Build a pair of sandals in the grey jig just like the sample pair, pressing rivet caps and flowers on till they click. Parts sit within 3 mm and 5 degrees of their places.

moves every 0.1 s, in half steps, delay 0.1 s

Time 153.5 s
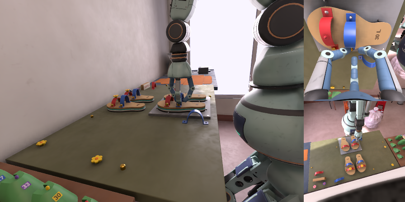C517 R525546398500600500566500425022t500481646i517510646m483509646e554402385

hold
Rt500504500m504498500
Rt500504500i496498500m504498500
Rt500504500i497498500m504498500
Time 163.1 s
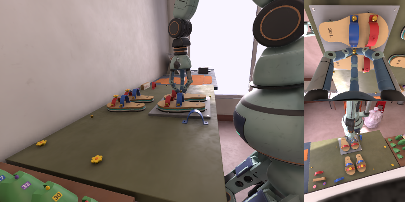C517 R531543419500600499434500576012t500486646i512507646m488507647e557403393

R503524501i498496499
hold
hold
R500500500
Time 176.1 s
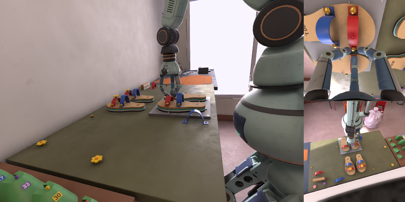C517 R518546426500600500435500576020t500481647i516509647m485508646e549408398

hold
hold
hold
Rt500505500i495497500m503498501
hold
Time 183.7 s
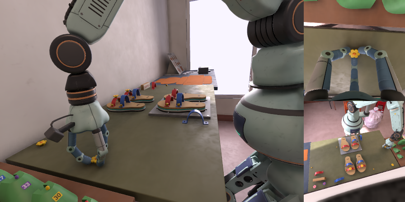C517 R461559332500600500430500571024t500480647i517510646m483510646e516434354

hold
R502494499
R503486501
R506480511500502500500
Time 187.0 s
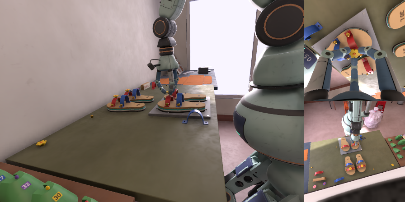C517 R515540414502600498480502598023t500480647i517510646m483510647e553404390

R502508499
R500506500
R500504500
hold
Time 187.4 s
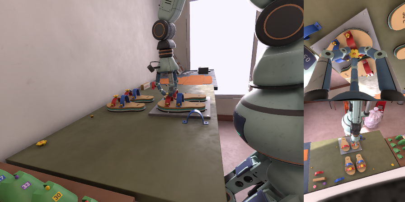C517 R515542414502600498479503598023t500480647i517510646m483510647e551405391

hold
Ri498498499m503498499
Rt500501500i499499500m501499500
Rt500499500i501501500m499501500
Rt500497500i503502500m497502500
Rt500497500
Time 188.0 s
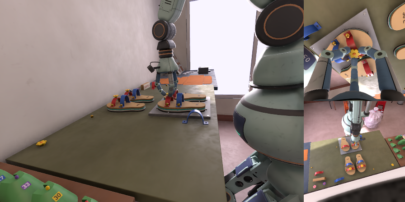C517 R515542414502600498479503598026t500479647i518511647m481511647e551405391

hold
hold
R500494500
R500488500
R500486500
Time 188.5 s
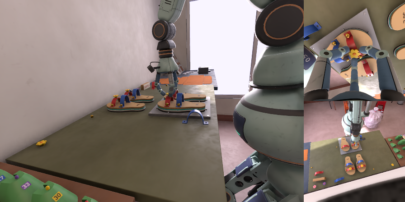C517 R515541414503600498479503598031t500477647i520512647m480512647e551405391

R500488500503502501500
R502492499503502503500
R502494499503502503500
R501496502503502503500
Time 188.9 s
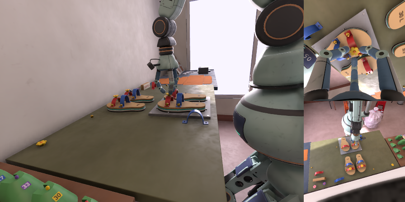C517 R516539414501600499480501598031t500477647i520512647m480512647e554403389

hold
R500500500
hold
Rt500506500i496497500m505497500
hold
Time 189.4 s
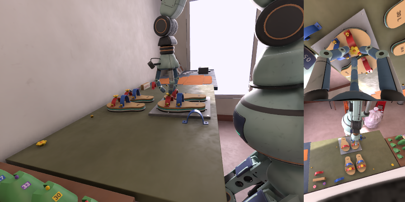C517 R515538414500600500481500598029t500478647i519512647m480512647e554403389

Rt500506500i496497500
Rt500506500i496497500m505497500
Rt500506500i496498500m505497500
Rt500506500i495498500m505497500
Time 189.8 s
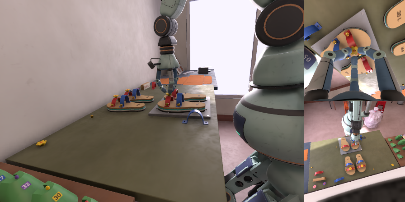C517 R515538414500600500481500598015t500486647i514508647m486508647e554403389

Rt500506500i495498500m505497500
Rt500506500i495497500m505497500
Rt500506500i495497500m505497500
Ri495497499m505497499
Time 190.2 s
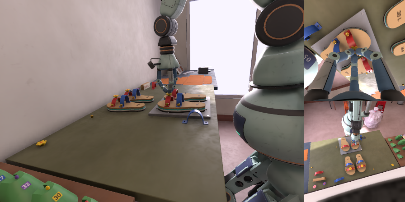C517 R515538414500600500481500598002t500493647i509505647m492505647e554403389

Rt500503499i495497499m505497499
R500508500t500504498i496498498m504497498
R500514500t500506497i495497497m506496496
R500520500t500507497i493496496m508495496
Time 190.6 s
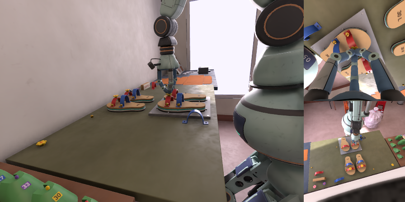C517 R515539414500600500481500598000t500494647i507505647m493505647e554403389

R500524500t500510495i489493494m512493493
Rt500510495i488492493m512492493
hold
Rm512492493
hold
Ri489493493
R501510502t500504497i494495495m506495495
R498496501t500493499i504501498m496501498
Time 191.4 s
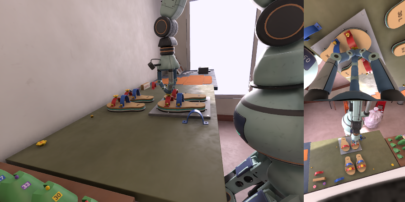C517 R516539414500600500481500598000t500495647i506505647m494505647e554403389

R487490500500496500500t500485500i511505500m489505500
R472488499500490500500m489506501
R446492497500478500500t500491501
R422500495500466500500i504502501
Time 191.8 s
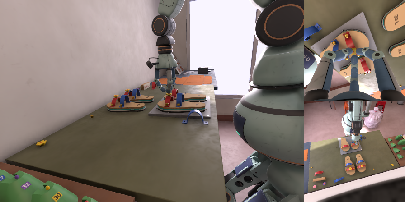C517 R513537414500600500477500597016t500483646i514508646m486508646e554403389

R403508493500460500500
R387512492500454500500
R383518491500452500500
R385522491499452503500
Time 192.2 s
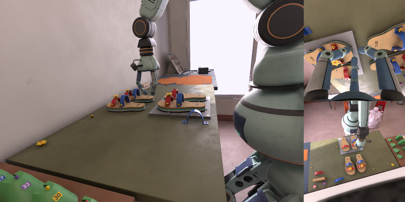C517 R489539412501600500446500584024t500480647i517510647m482510647e538412391

R387526492499452503500
R385528493501452502500
R385530493501452502500
R383530491499452503500
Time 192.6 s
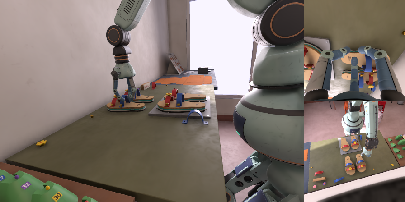C517 R466544411501600500422501562024t500480647i518510647m482510647e526423392

R384530493499452503500
R390528493501454502500
R399526494501458502500
R411524494501464502500
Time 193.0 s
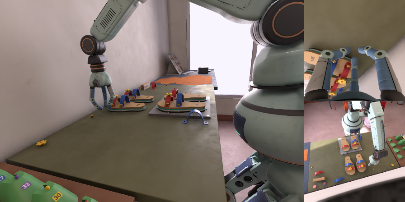C517 R441550409501600500405501530024t500480647i518510647m482510647e512442392

R440520497501474502500
R463516498501484502500
R483506499499492503500
R494502500
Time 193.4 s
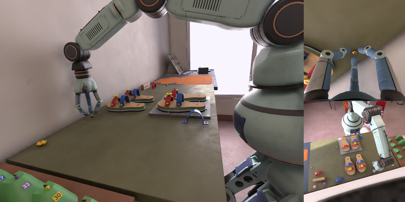C517 R427555408501600500400501510024t500480647i518510647m482510647e504459391

hold
hold
hold
R497502503
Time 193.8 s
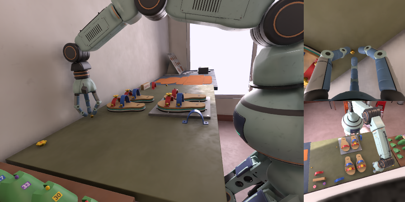C517 R426555408500600500400500509024t500480647i518510647m482510647e504459391

R496504506
R498506505502502499500
R498504501
R499506498
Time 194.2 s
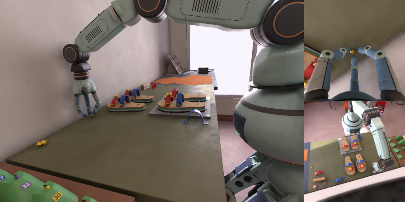C517 R425556409500600500400500510024t500480647i518510647m482510647e503461391

R500508500
R501510502
R500510500
R500510500
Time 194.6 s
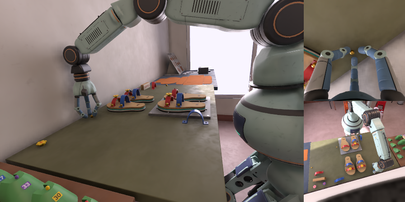C517 R425558409500600500400500509024t500480647i518510647m482510647e503462391

R500508500
R500508500
R500510500
R500500500
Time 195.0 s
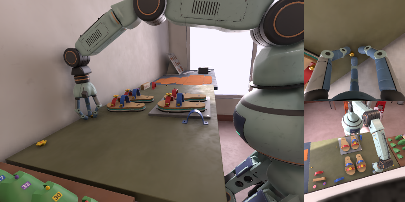C517 R425559409500600500400500509024t500480647i518510647m482510647e503463391

hold
hold
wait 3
R499500498t500503500i498499500m502499500
Rt500506500i495498500m505497500
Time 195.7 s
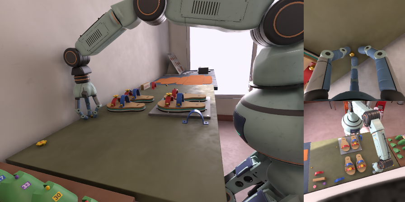C517 R425559409500600500400500509024t500480647i518510647m482510647e503463391

R499500498
Rt500502499i498499499m502499499
Rt500503498i496497498m504497498
hold
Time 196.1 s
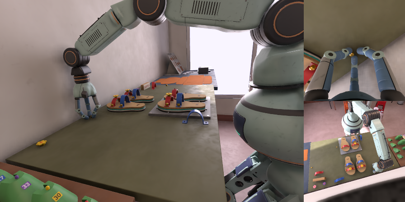C517 R425559408500600500400500509015t500485646i513508646m486508646e503463391

Rt500503499i497498499
hold
hold
R500494500
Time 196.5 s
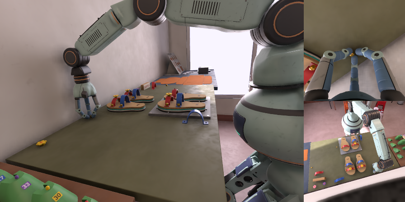C517 R425559408500600500400500509011t500486646i510506645m487508646e503463391

R503484501
R511476502500498500500
R525474506500496500500
R549470513500496500500
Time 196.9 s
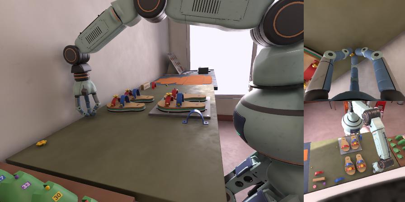C517 R426556409500600500400500509011t500486646i510506645m487508646e504460391

R572468518500494500500
R593466523500492500500
R606468525500492500500
R608470526499490498500
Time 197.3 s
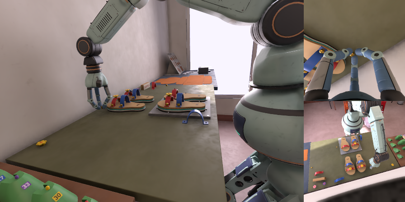C517 R441549412499600501400499504011t500486646i510506645m487508646e512441393

R608474526499490498500
R610480526499490498500
R608484526499490498500
R608492526499492498500
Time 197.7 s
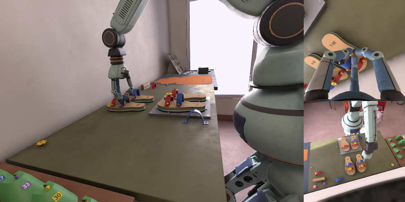C517 R465544418499600500400499497011t500486646i510506645m487508646e526424395

R608498526499492498500
R608502526501490497500
R606506527501490497500
R608508526499490498500
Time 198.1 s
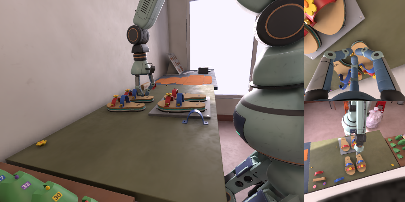C517 R492543425499600500401499488011t500486646i510506645m487508646e541413397

R608510524499492498500
R597510524501492497500
R580510519501492497500
R558510514
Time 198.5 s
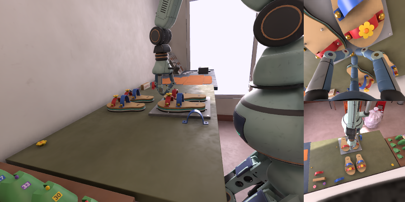C517 R515545430499600500402499482011t500486646i510506645m487508646e549409400

R535508509500498500500
R514504504
R504502501
R500500500501500497500
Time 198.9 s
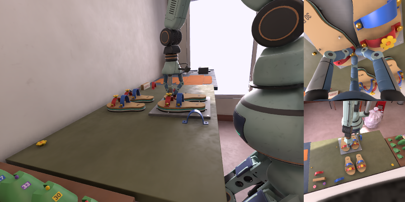C517 R521547432499600500402499480011t500486646i510506645m487508646e550408401

R500500500
hold
hold
R499504498
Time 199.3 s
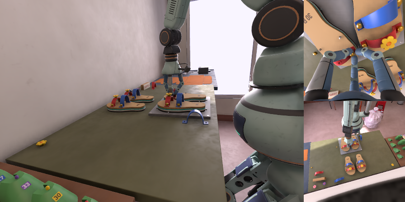C517 R521547432500600501402500480011t500486646i510506645m487508646e550408401

R499510496
R499510498
R500508500
R500508500
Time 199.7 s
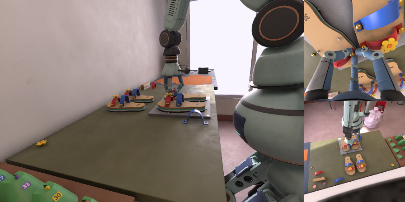C517 R521548431500600500402500480011t500486646i510506645m487508646e549409401

R500508500
hold
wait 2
Rt500501500m501498500
R500498500t500499500m500499500
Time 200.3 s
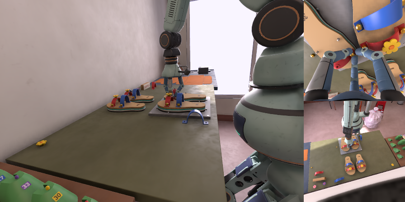C517 R521549431500600501402500480011t500486646i510506645m488508646e548410402

R500494500t500498500i502501500m498501500
R500490500t500496500i504502500m497502500
R499486503
R497486503i503502501m498501500
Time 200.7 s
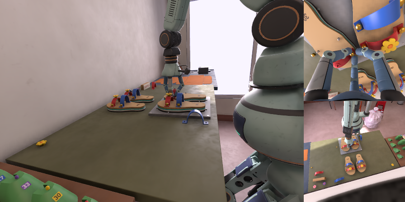C517 R521548431500600500402500480016t500483646i512507645m486509646e549409401

R493490504498500501500t500498500i503502501m498500500
R491494505i503502501
R493496504
Ri502501501
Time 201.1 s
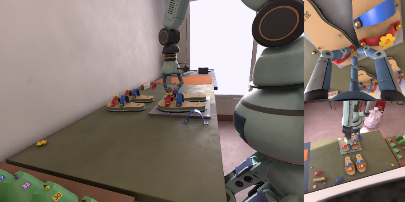C517 R520546432500600500402500480021t500481646i516509646m484510646e550409401

R500500500
hold
Rt500504500i496498500m504498500
hold
Rt500504500i496498500m504498500
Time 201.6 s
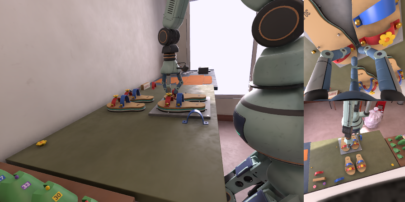C517 R520546432500600500402500480021t500481646i517509647m484509646e550409401

Rt500504500i496498500m504498500
Rt500504500i496498500m504498500
Rt500504500i496498500m504497500
Rt500504500i495497500m504497500
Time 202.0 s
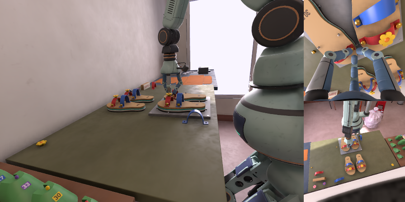C517 R520546432500600500402500480009t500487646i511506647m489506647e550409401

Rt500504500m504497500
Rt500504500i495497500m505498500
Rt500504501i496497500m505498500
R500502500t500505500
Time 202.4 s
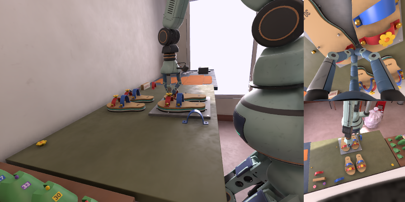C517 R520546432500600500402500480001t500491647i507504647m493504647e550409401

R502508499t500504498i494497497m506497497
R503514501t500505497i492496496m508495496
R503518501t500506497i491494495m509494495
R503522501t500508496i487492492m513492492
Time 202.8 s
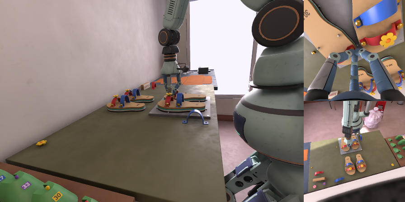C517 R520547432500600500402500480000t500494646i506504648m494504648e549409401

R503522501t500509496i486491491m514491491
Rt500507497
R498518501t500506497
Ri487491491m513491491
R498516501t500505497
R494504500t500498500i495496495m505496495
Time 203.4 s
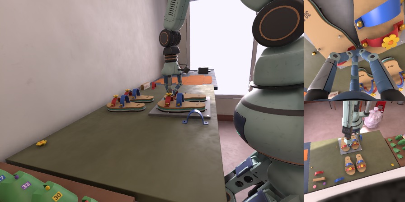C517 R521547432500600500402500480000t500496644i506505648m494505648e549409402

R491490499t500484502i509504499m491504499
R485482493t500480501i518511500m481511500
R475480483501502502500t500479501i518511501
R453484467501504502500
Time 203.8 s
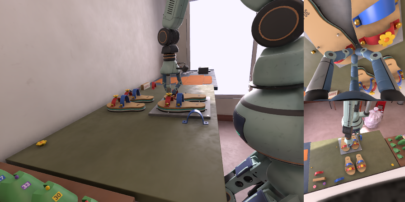C517 R518545431500600500402500481023t500480646i516510647m484510647e550408399

R431490452501508502500t500495500i506503500
R414494439501510502500t500499500m498501499
R405498431499510504500
R400502429499512504500i500499500m500499500
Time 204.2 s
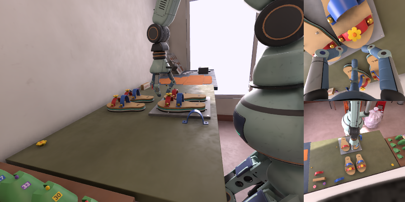C517 R505543422499600501401499486042t500471646i525515647m476515647e546409395

R400504429499512504500m500499500
R400508429499512504500t500501500
R400510431499512504500
R402510430498510505500
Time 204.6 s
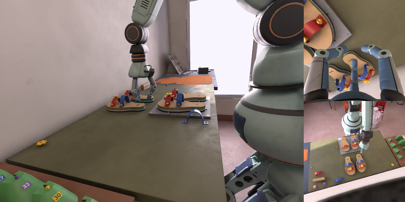C517 R480544404496600502400496496041t500471646i525514647m475515647e533415387

R400512429498510505500
R400514429499512504500
R402514430499512504500
R400516429500512506500
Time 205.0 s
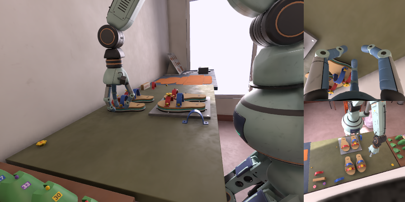C517 R458546389494600502400494504041t500472646i525514647m475514647e522425381

R400516429500512506500
R400516431499510504500
R403514432498510505500
R400514431498512505500
